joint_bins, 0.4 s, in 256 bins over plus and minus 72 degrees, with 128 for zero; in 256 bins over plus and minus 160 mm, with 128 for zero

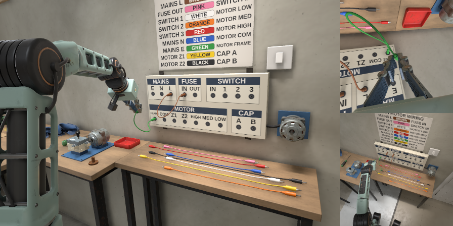R joints -23 8 2 90 -9 33 12, 631 247 219, 73 24 -64, -31 95 0, 11. Torso joints 89. Base. Camera -86 -352 412, 83 50 -23, 50 -86 -6

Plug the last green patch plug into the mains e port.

117 148 120 87 107 157 160 0 128 128 128 128
